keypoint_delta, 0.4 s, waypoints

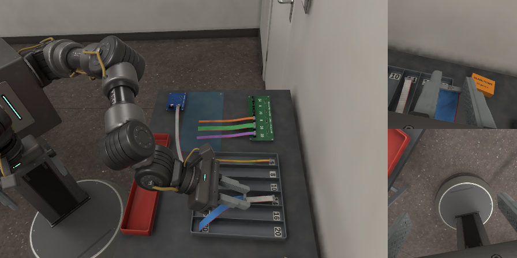R -409 548 350, 0 100 0, -72 0 -70, 110. L 52 591 323, 86 50 -9, -10 0 -99, 28. Camera 774, -7 74 67, 100 10 0

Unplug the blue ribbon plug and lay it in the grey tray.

R501500500 L557587496503499529497499473
